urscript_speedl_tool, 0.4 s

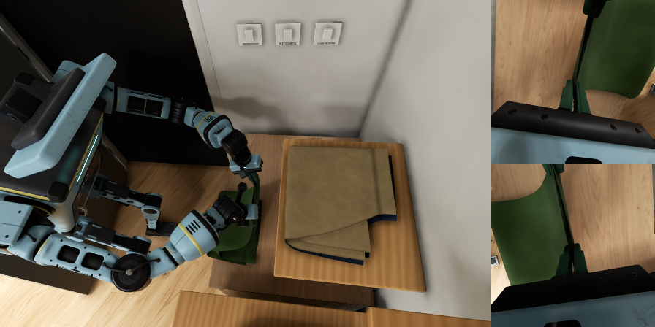R -79 1042 402, 32 91 26, 95 -31 -9, 5. L -68 1032 534, 28 92 -25, -94 32 9, 4. Base. Camera 1817, -9 86 51, 99 10 0

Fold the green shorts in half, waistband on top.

speedl(in_tool([-0.001, 0.000, -0.003, 0.00, 0.00, 0.00]), a=5) # right
rq_move(255) # right
speedl(in_tool([0.001, 0.001, -0.002, 0.00, 0.00, 0.00]), a=5) # left
rq_move(255) # left
set_base([0.000, 0.000, 0.000])
